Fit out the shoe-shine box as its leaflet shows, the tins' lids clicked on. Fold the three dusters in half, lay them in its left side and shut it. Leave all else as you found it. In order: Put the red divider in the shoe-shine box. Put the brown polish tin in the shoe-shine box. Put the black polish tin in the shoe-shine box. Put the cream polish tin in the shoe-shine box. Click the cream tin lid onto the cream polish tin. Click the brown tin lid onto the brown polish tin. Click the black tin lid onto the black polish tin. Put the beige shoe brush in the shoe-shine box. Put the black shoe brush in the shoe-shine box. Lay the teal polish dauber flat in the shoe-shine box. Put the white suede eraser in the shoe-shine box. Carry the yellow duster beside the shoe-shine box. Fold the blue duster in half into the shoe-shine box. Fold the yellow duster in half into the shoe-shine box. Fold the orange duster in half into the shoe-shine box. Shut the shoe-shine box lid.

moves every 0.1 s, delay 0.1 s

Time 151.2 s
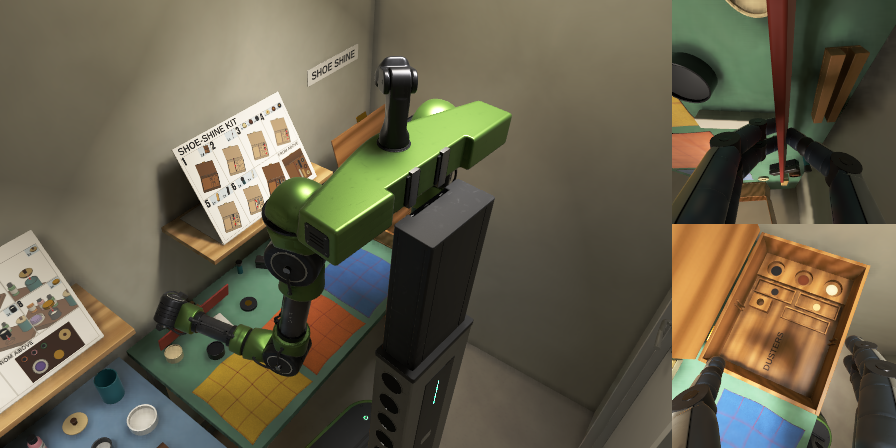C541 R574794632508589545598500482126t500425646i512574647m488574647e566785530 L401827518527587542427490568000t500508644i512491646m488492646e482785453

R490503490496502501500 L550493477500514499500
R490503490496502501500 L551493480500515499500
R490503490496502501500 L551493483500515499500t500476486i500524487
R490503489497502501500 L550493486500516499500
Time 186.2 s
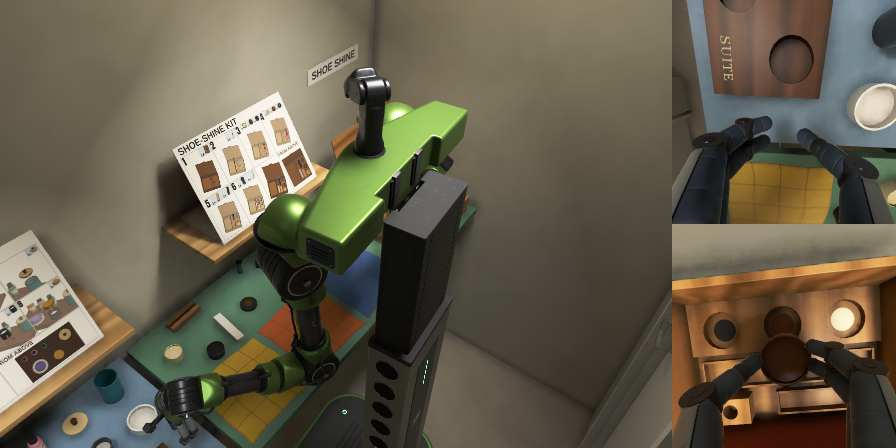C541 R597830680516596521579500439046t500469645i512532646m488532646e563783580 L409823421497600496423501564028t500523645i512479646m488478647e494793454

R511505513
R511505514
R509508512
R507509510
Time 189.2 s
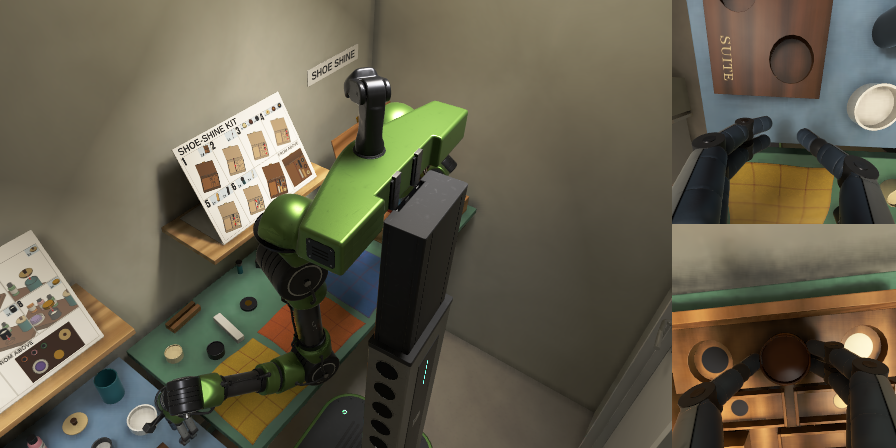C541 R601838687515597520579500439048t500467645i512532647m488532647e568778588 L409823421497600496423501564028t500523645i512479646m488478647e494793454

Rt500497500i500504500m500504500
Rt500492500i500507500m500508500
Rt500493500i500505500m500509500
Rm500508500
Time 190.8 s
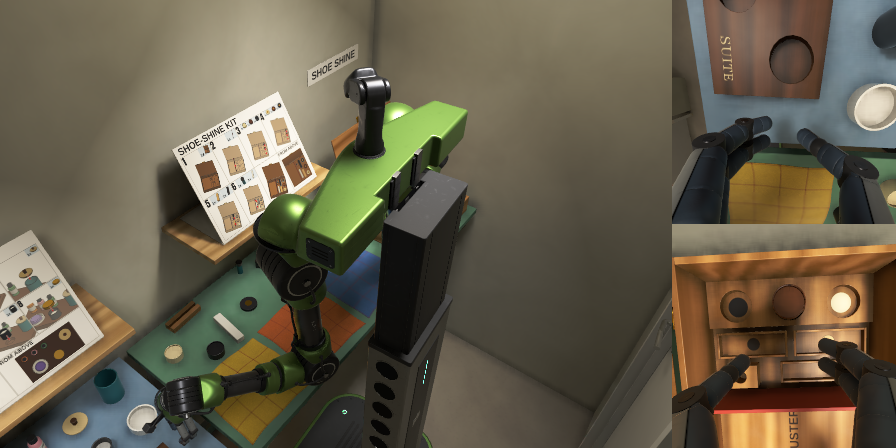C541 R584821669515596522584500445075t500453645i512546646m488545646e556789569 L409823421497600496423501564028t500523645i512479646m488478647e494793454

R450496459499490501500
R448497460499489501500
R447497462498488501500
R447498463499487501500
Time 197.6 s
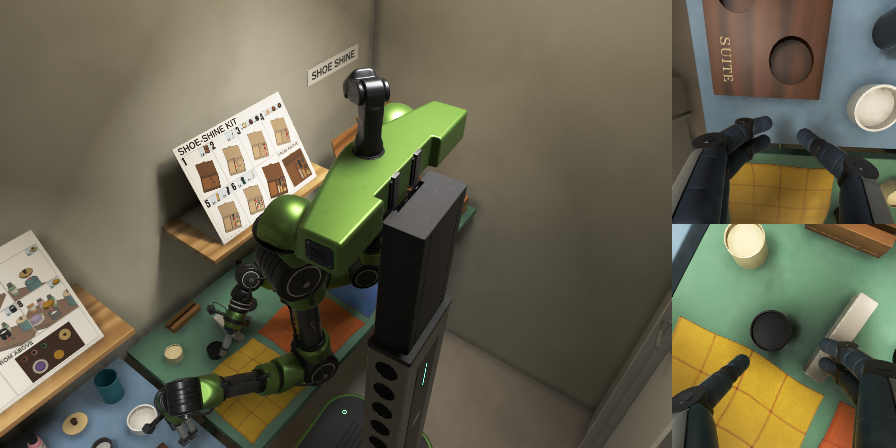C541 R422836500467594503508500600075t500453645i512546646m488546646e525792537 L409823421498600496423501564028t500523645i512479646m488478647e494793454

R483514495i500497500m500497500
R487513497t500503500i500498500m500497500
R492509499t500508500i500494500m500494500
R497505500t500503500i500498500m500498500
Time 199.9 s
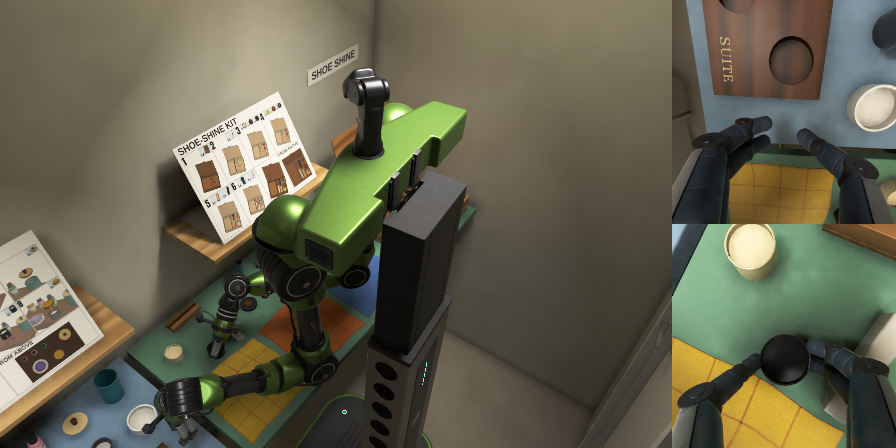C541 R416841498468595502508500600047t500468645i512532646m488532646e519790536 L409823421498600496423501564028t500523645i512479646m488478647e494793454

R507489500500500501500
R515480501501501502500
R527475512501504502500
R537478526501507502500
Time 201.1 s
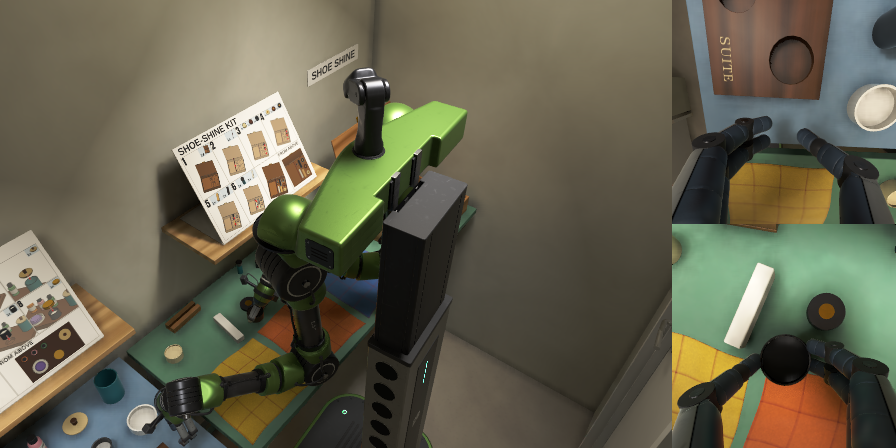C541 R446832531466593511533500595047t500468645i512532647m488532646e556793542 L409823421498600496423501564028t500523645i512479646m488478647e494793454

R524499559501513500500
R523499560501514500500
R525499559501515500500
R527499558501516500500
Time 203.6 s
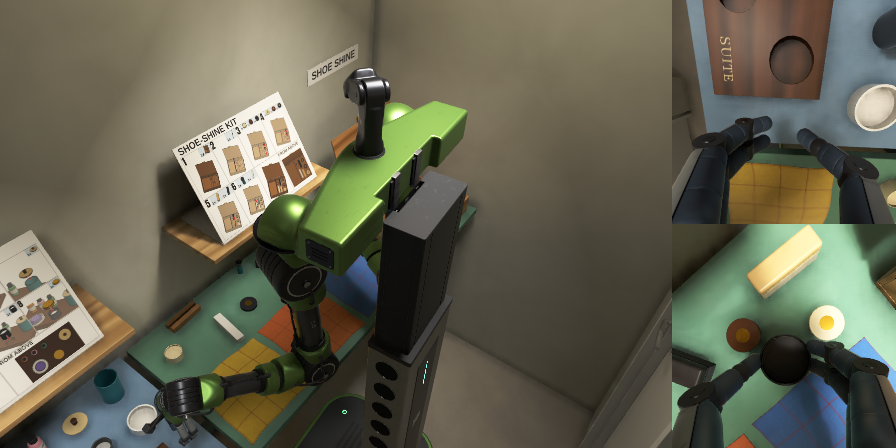C541 R496827613492595529597501526047t500468645i512532647m488532646e551792524 L409823421498600496423501564028t500523645i512479646m488478647e494793454

R550489539499518500500
R554487532500517500500
R557485526500516500500
R558484522501515499500
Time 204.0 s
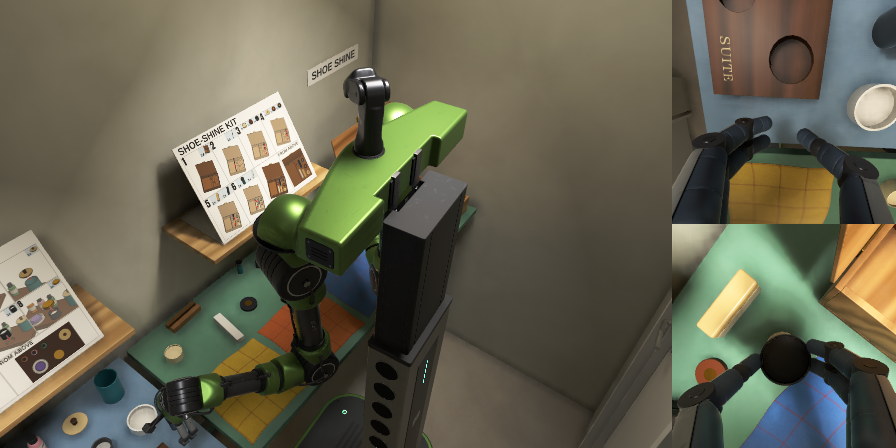C541 R513824626497596529600501506047t500468645i512532647m488532646e545793529 L409823421498600496423501564028t500523645i512479646m488478647e494793454

R559484521500514499500
R559486523500513499500
R558488526500511499500
R555492532501508499500
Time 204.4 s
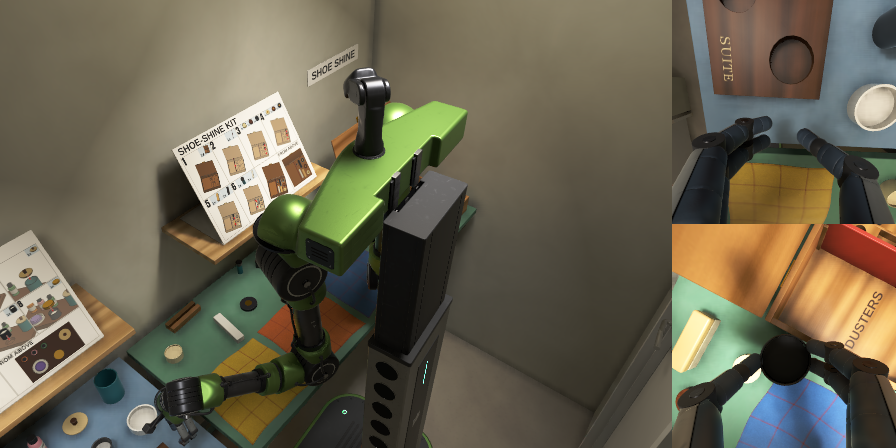C541 R532819634502596529599501490047t500468645i512532647m488532646e543793535 L409823421498600496423501564028t500523645i512479646m488478647e494793454

R552495538501504499500
R549498542502500499500
R548500544502498499500
R547502544502497499500
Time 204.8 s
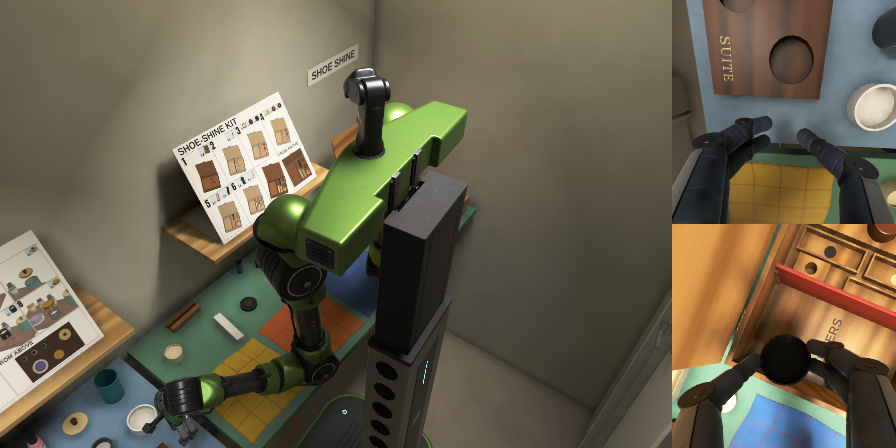C541 R550817647504595530599501486047t500468645i512532647m488532646e546793551 L409823421498600496423501564028t500523645i512479646m488478647e494793454

R546502544501497499500
R546502544501497499500
R546503545502497499500
R544506546502497500500
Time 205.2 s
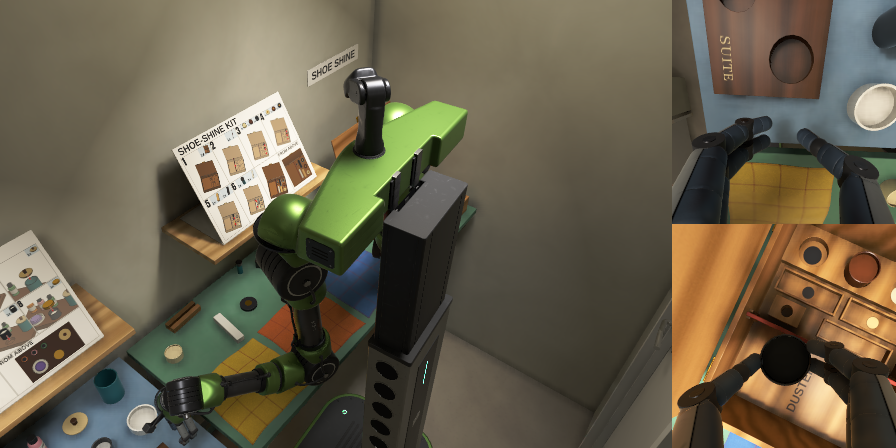C541 R565819662503595531599500489047t500468645i512532647m488532646e554790567 L409823421497600496423501564028t500523645i512479646m488478647e494793454

R540510547501497500500
R534514547501497500500
R527518545501497499500
R520518539501497499500
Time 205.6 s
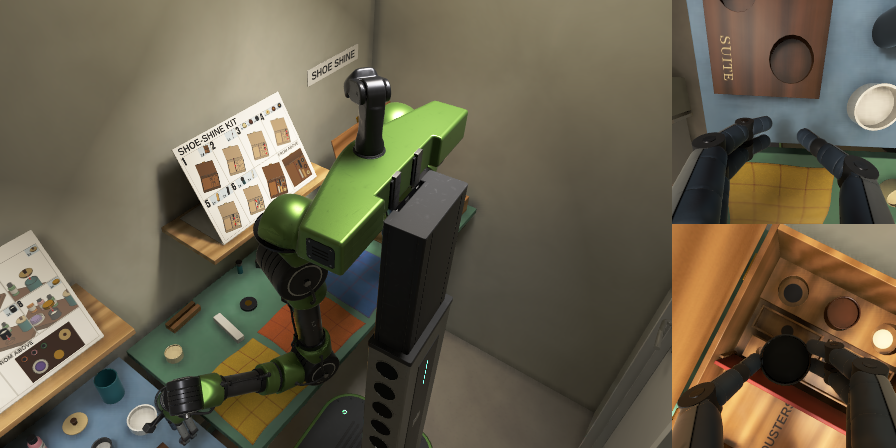C541 R578823679502595532600501493047t500468645i512532647m488532646e562782583 L409823421497600496423501564028t500523645i512479646m488478647e494793454

R513516531
R508511520
R503506509500499500500
R501501502
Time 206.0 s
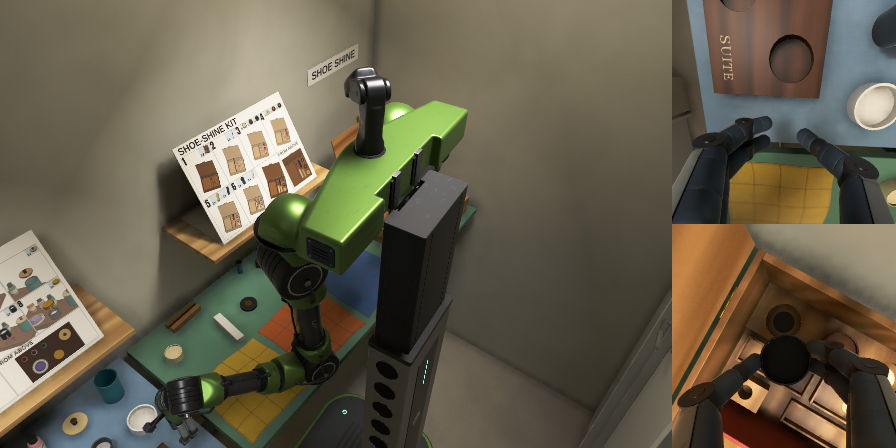C541 R583829690501594533600500495047t500468645i512532647m488532646e565776591 L409823421497600496423501564028t500523645i512479646m488478647e494793454

hold
hold
hold
hold
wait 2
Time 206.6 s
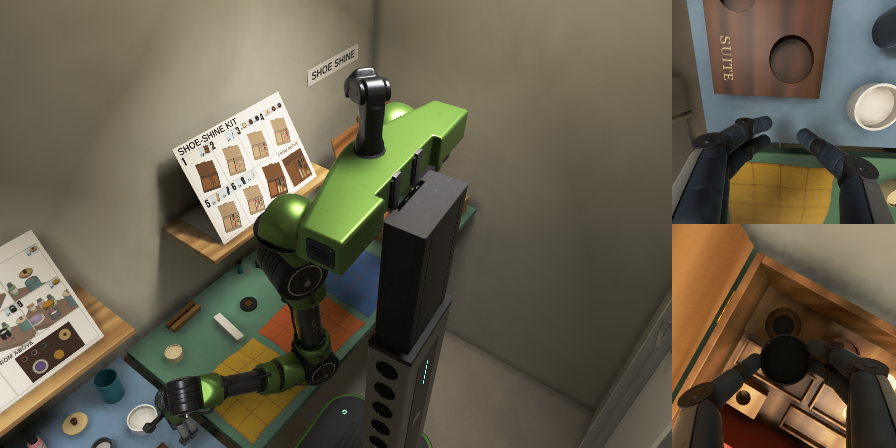C541 R583829690501595533600500496047t500468645i512532647m488532646e566776592 L409823421497600496423501564028t500523645i512479646m488478647e494793454

R499498498
hold
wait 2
R500500502
R501501506
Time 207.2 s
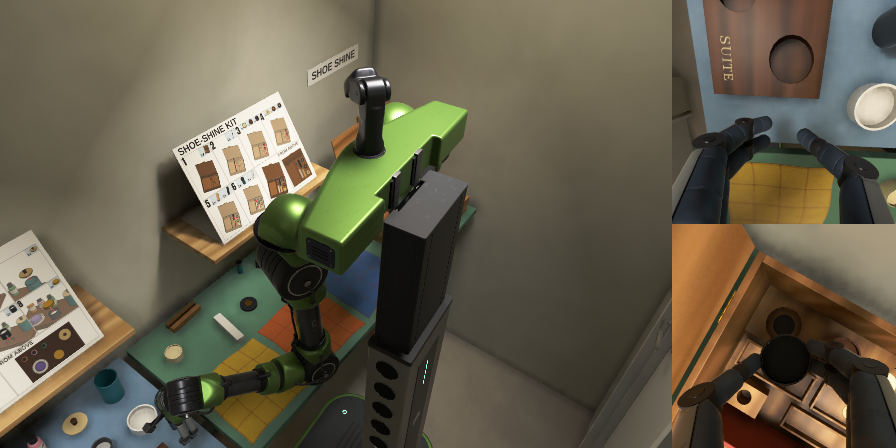C541 R583829690501595533600500496047t500468645i512532647m488532646e565776592 L409823421497600496423501564028t500523645i512479646m488478647e494793454

R501502512
R501503515
R501505517
R501506517t500511498i500488497m500488497
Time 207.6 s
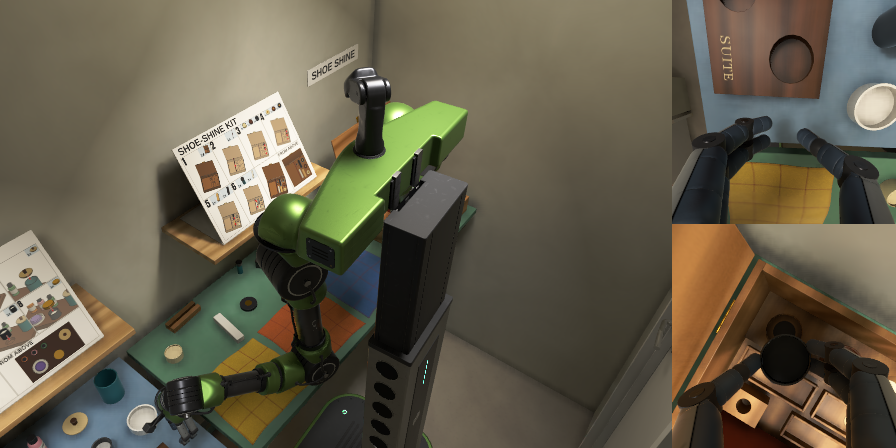C541 R583830694501595532600500496047t500468645i512532647m488532646e567773596 L409823421497600496423501564028t500523645i512479646m488478647e494793454

R501508515
R500510512
R500510508
R500508503
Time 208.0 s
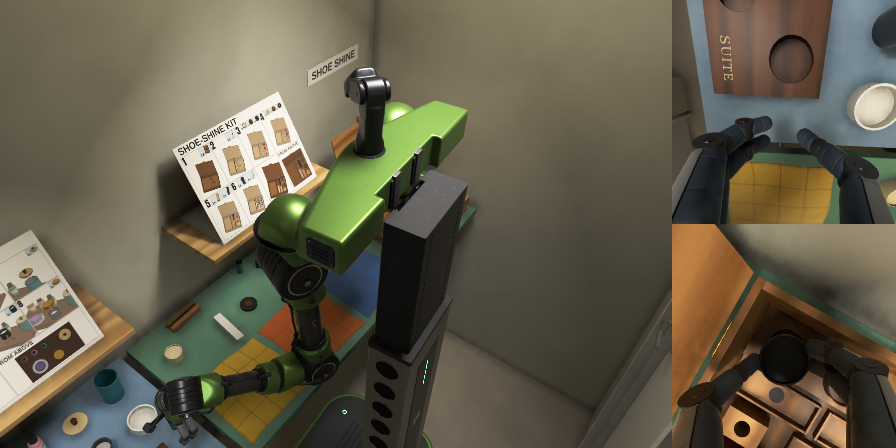C541 R583833700501595532600500496047t500467645i512531646m488531646e568768602 L409823421497600496423501564028t500523645i512479646m488478647e494793454

R500504500
hold
hold
hold
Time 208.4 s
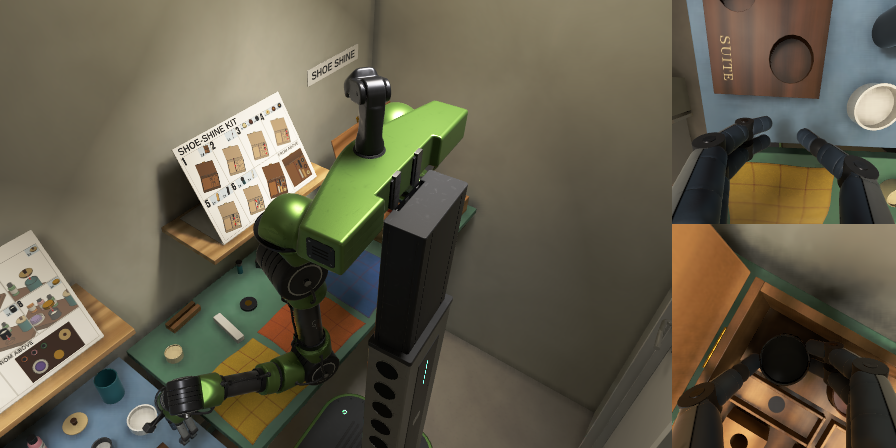C541 R583835700501595533600500496047t500467645i512531646m488531646e568767602 L409823421497600496423501564028t500523645i512479646m488478647e494793454

R501500499
R501501499
R501502499
R501502499
R501502499
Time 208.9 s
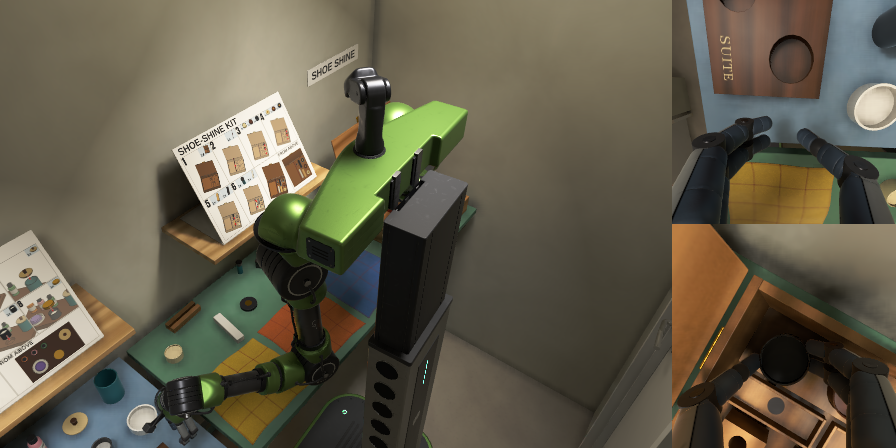C541 R583836700501595532600500496047t500467645i512531646m488531646e568767603 L409823421497600496423501564028t500523645i512479646m488478647e494793454

R501502499
R500502499
R500502499
R500501499
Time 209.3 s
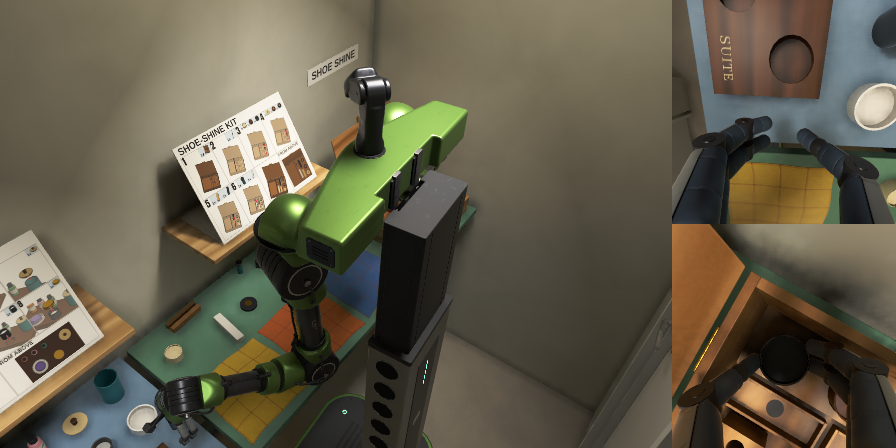C541 R583837700501595533600500496047t500467645i512531646m488531646e569766603 L409823421497600496423501564028t500523645i512479646m488478647e494793454

R500501499
hold
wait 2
Rt500507499i500495499m500495499
Rt500501500i500499500m500499500
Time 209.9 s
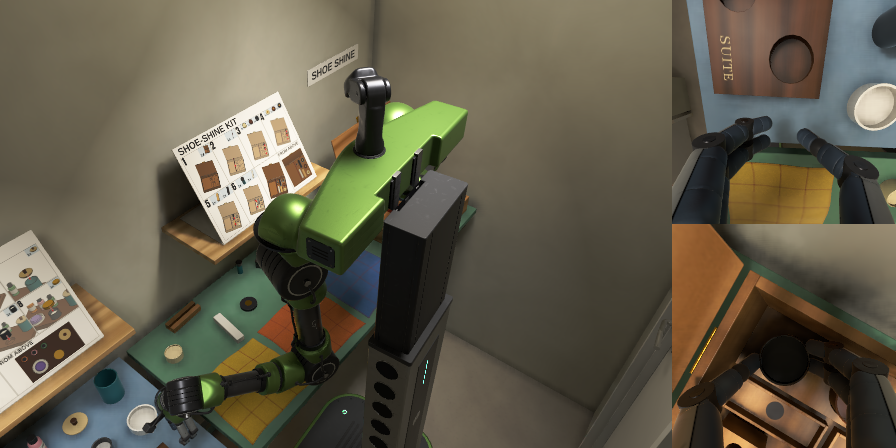C541 R583838701501595533600500496047t500467645i512531646m488531646e569766603 L409823421497600496423501564028t500523645i512479646m488478647e494793454

Rt500499500i500502500m500502500
Rt500497500i500503500m500503500
Rt500497500i500504500m500504500
Rt500497500
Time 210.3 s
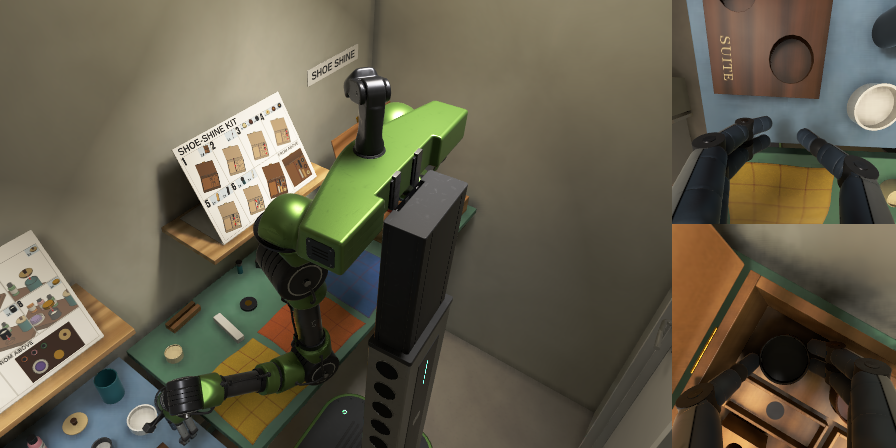C541 R583838701501595533600500496053t500464645i512534646m488534646e569766603 L409823421497600496423501564028t500523645i512479646m488478647e494793454

Rm500503500
hold
Rm500502500
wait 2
R500488496
R500476491t500496500i500504500m500505501
R497465477500501499500i500505500
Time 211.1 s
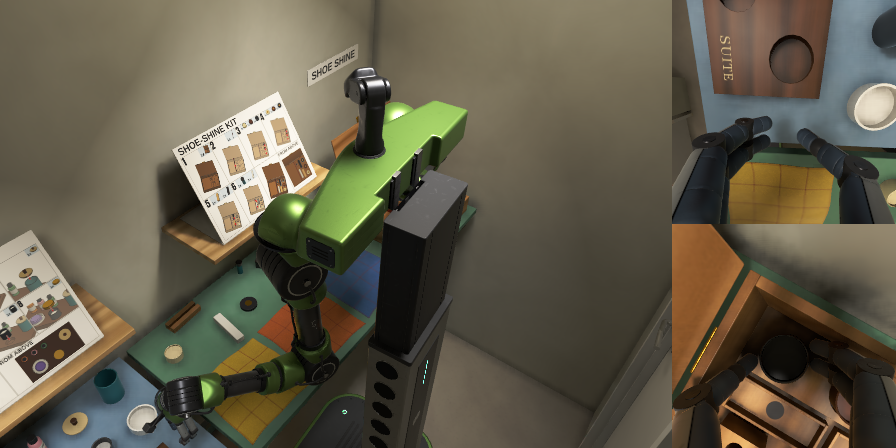C541 R583836700501595532600500496057t500462645i512536646m488537646e568768602 L409823421497600496423501564028t500523645i512479646m488478647e494793454

R493463463499502499500
R486467450499503500500t500495500i500506500m500505500
R482473447499503500500t500495500
R485484460
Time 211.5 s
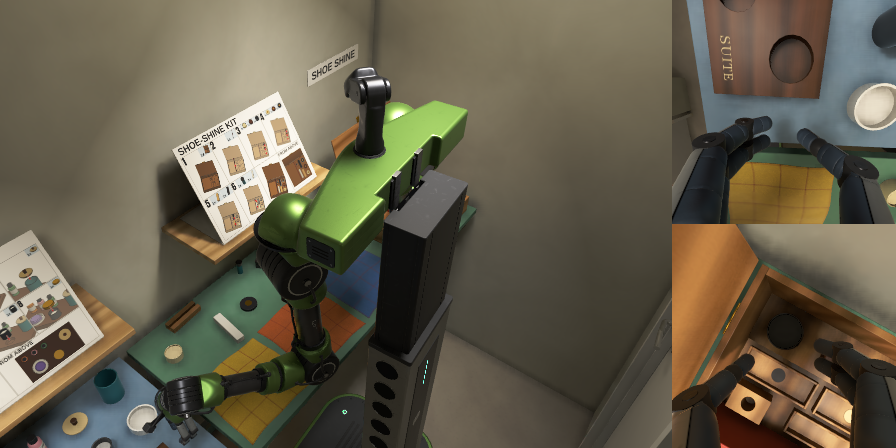C541 R580825688503595532600499494068t500457645i512542646m488542647e563780587 L409823421497600496423501564028t500523645i512479646m488478647e494793454

hold
hold
R500500499499500501500
hold
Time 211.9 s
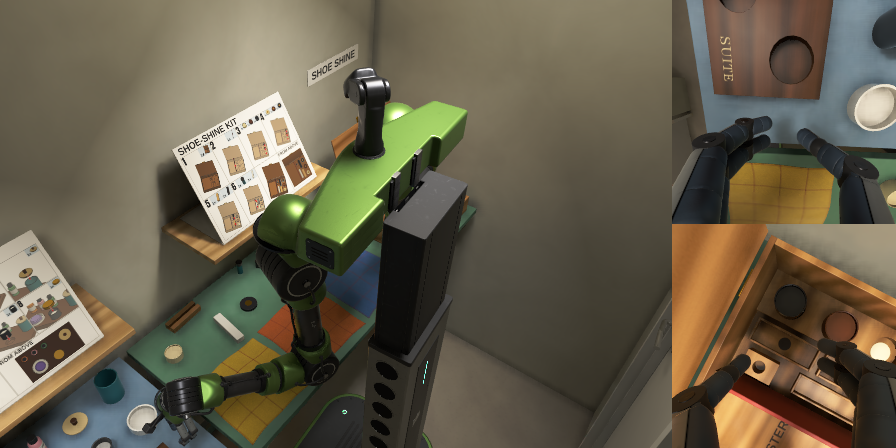C541 R577822681503595532600499492073t500454645i512544646m488544647e561782583 L409823421497600496423501564028t500523645i512479646m488478647e494793454

hold
R488496481499501500500t500499500i500502500m500502500
R475493464499502500500
R463492451498502500500
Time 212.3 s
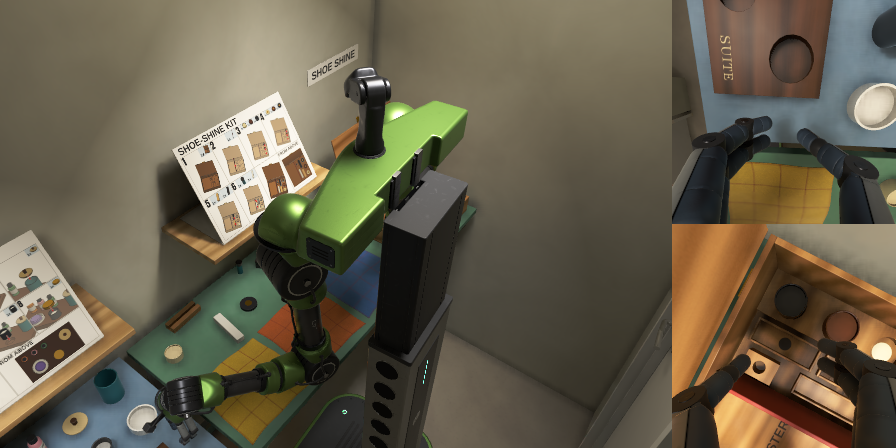C541 R576822678503595530600500492074t500454645i512545646m488545647e559785579 L409823421497600496423501564028t500523645i512479646m488478647e494793454

R459493449498502500500t500499500
R458494450498502500500
R457496450497502501500
R457497451
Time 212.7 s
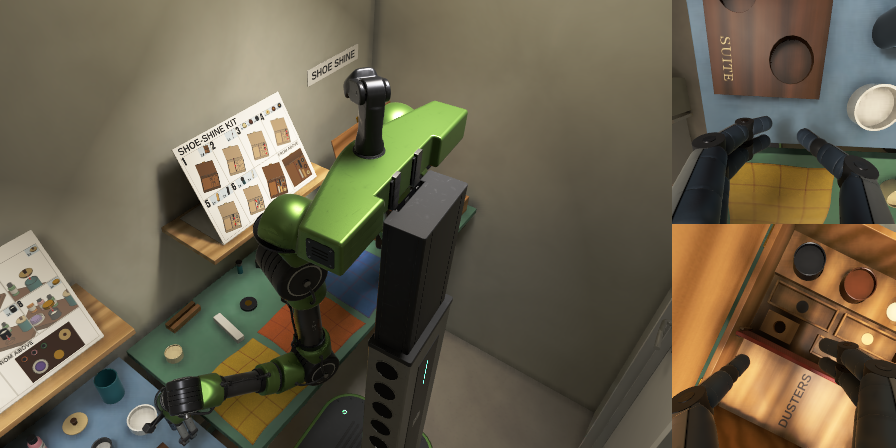C541 R562820661504596529599499489076t500453645i512546646m488546647e551791563 L409823421497600496423501564028t500523645i512479646m488478647e494793454

R457498452497501501500
R456498453497501501500
R455499454
R451503458498498501500
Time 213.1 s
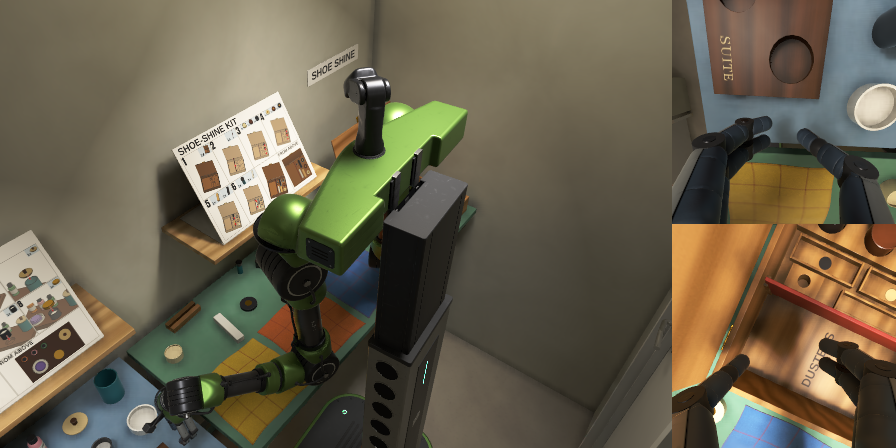C541 R547819645504597526599499488076t500453645i512546646m488546647e545793547 L409823421497600496423501564028t500523645i512479646m488478647e494793454

R448507464499495500500
R445512470500492500500
R444514474501491500500
R443516476501490501500
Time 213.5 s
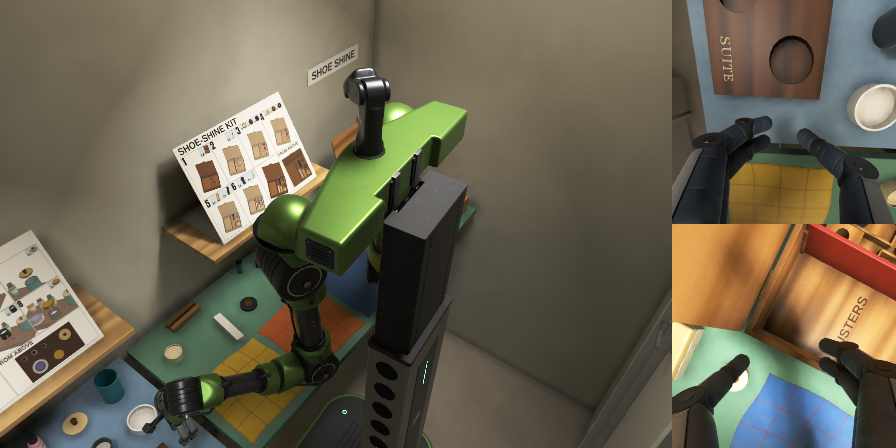C541 R530822633503597525600499493076t500453645i512546646m488546647e544793534 L409823421497600496423501564028t500523645i512479646m488478647e494793454

R443516476502489501500
R445515472502488501500
R448512467502487501500
R451509461502485502500
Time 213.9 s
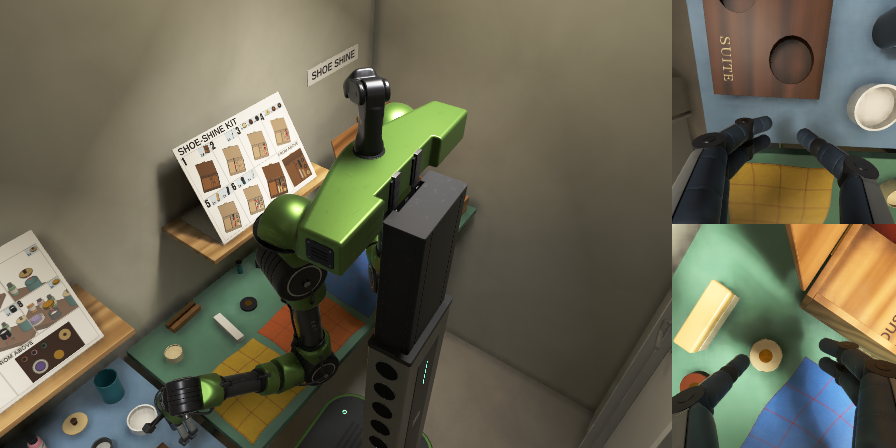C541 R510827624500596527600499506076t500453645i512546646m488546647e547792527 L409823421498600496423501564028t500523645i512479646m488478647e494793454

R454507456502483502500
R457505453502481502500
R460504453502480502500
R463503454502479503500
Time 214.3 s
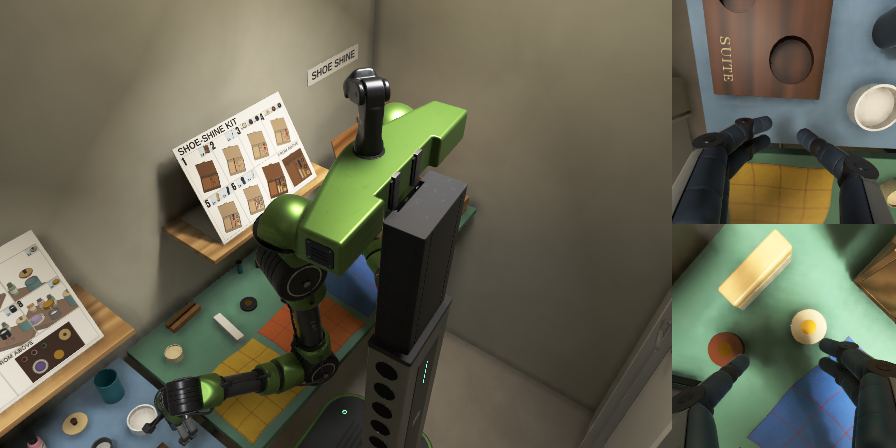C541 R494829609493596529597499525076t500453645i512546646m488546647e555791521 L409823421498600496423501564028t500523645i512479646m488478647e494793454

R464503455502478503500
R465502456502478503500
R467502457501479502500
R477501470501485501500
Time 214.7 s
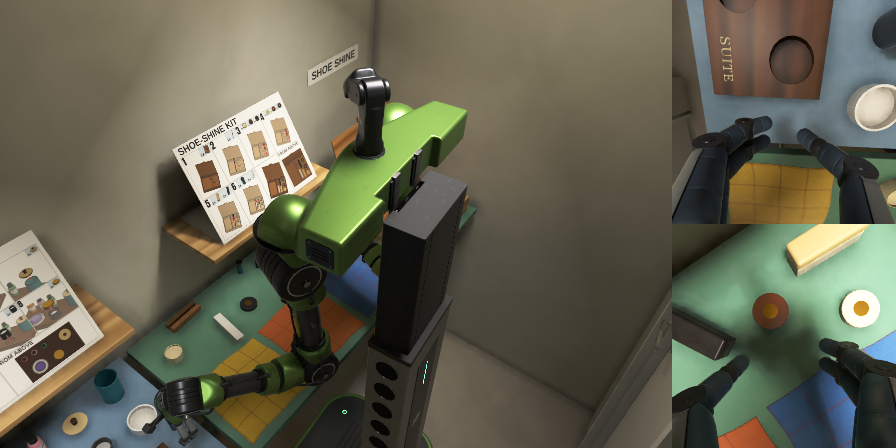C541 R482830594484595529588500548076t500453645i512546646m488546647e562790521 L409823421498600496423501564028t500523645i512479646m488478647e494793454

R488501484
hold
hold
hold
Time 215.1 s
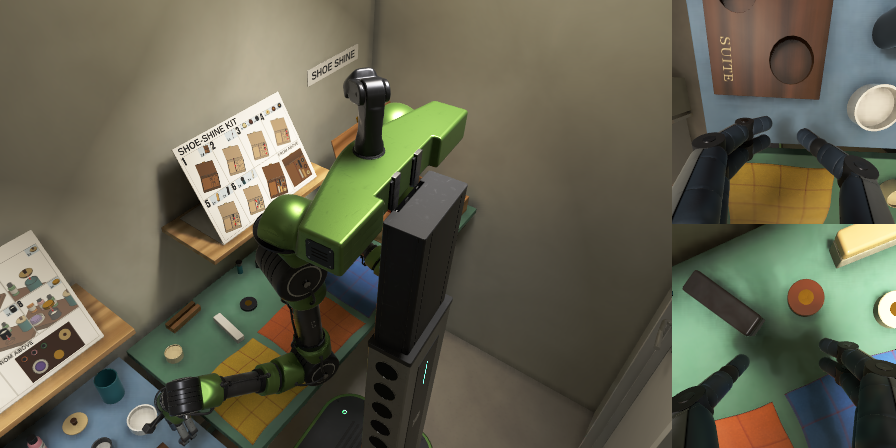C541 R477831588481594528582500557076t500453645i512546646m488546647e563789522 L409823421498600496423501564028t500523645i512479646m488478647e494793454

hold
hold
R501500501
hold
hold
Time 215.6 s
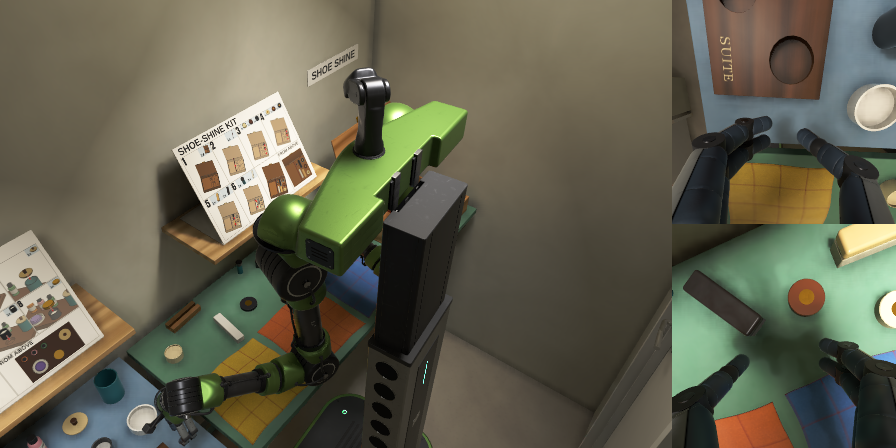C541 R477831588481594527582500557076t500453645i512546646m488546647e563789522 L409823421498600496423501564028t500523645i512479646m488478647e494793454

hold
R489500485501493501500
R476501469501486501500
R466502455502481502500
R463502451502480502500
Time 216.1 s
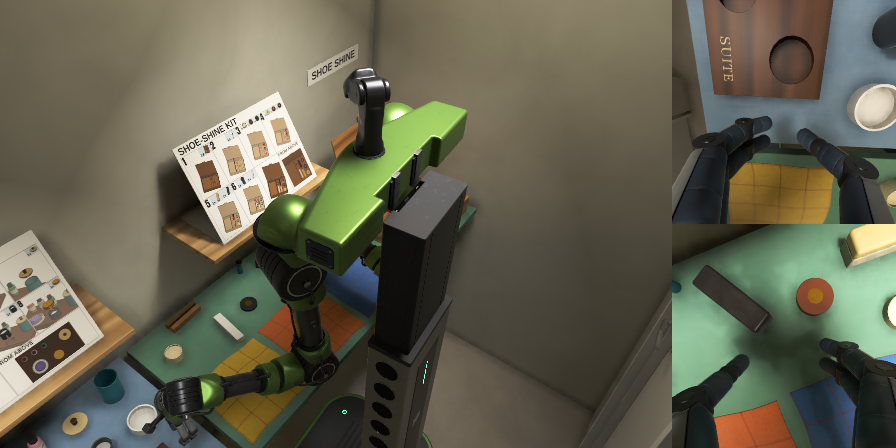C541 R473831582478594526577500564076t500453645i512546646m488546647e565790525 L409823421497600496423501564028t500523645i512479646m488478647e494793454

R462502449502482502500
R461503449501483501500
R462503448500486501500
R462502447499487501500
